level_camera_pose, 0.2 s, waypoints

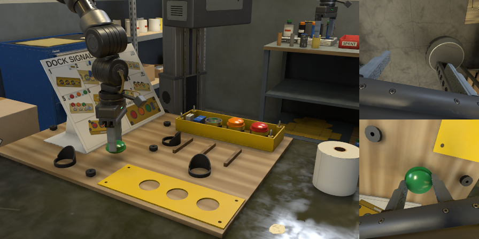R -182 398 891, 0 100 0, -10 0 -100, 48. L 652 175 1599, 0 100 0, -75 0 -66, 110. Base. Camera 458, 0 34 94, 100 0 0
R454600473500600500490500400048 L663544650500600500425500434110 B500500500

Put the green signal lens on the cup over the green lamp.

R466593481500600500490500401044
